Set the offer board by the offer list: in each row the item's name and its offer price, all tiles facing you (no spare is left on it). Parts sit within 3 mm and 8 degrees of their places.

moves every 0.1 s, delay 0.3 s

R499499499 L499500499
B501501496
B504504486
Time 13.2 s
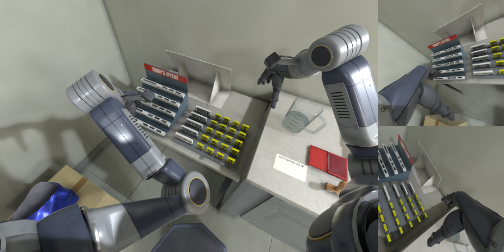C553 R567587352500600500495500600096t515488623i521606624m504606625r487607622l472604602e609584281 L455601338500600500504500400096t515512623i521394624m504394625r487393622l472396602e498596273 E497553

B508507472
B512511459
L498500500 B515514448
B517516439
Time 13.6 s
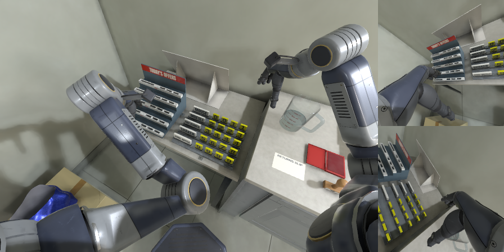C553 R567586352500600500495500600096t515488623i521606624m504606625r487607622l472604602e608584281 L454601338500600500505500400096t515512623i521394624m504394625r487393622l472396602e497596273 E497553

B519517432
B521518427
B522519426
B521518428
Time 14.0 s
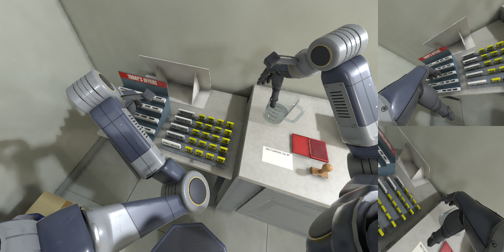C553 R567587352500600500495500600096t515488623i521606624m504606625r487607622l472604602e609584281 L454601338500600500505500400096t515512623i521394624m504394625r487393622l472396602e498596273 E497553

B520517432
B518516438
B515514447
B511510459
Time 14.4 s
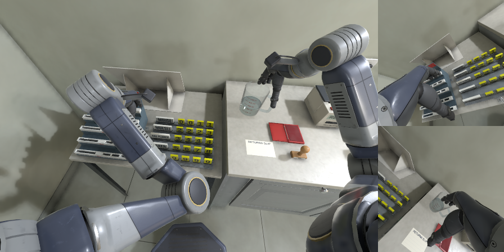C553 R567587352500600500495500600096t515488623i521606624m504606625r487607622l472604602e609584281 L455601338500600500505500400096t515512623i521394624m504394625r487393622l472396602e498596272 E497553

B508507472
B504504485
hold
hold
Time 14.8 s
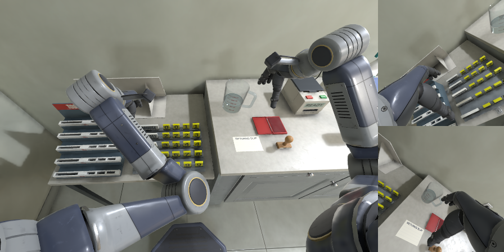C553 R567586352500600500495500600096t515488623i521606624m504606625r487607622l472604602e609584280 L455601338500600500504500400096t515512623i521394624m504394625r487393622l472396602e498596272 E497553

hold
hold
hold
R499500499
